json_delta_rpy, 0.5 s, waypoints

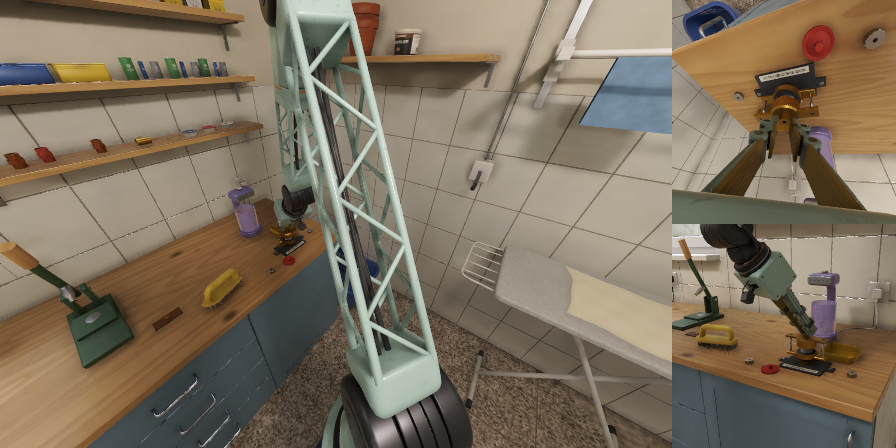R 723 -354 120, 60 -24 -77, 37 93 0, 22. Base. Camera 35 142 713, 51 -63 -58, -78 -63 0

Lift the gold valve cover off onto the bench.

{"arm": {"position": {"x": 13.7, "y": 14.0, "z": 44.5}, "rotation": {"roll": -0.1, "pitch": -0.2, "yaw": 0.1}, "grip": 0.00}, "base": {"forward": 0.1, "left": 0.3, "turn_left": 0.0}}
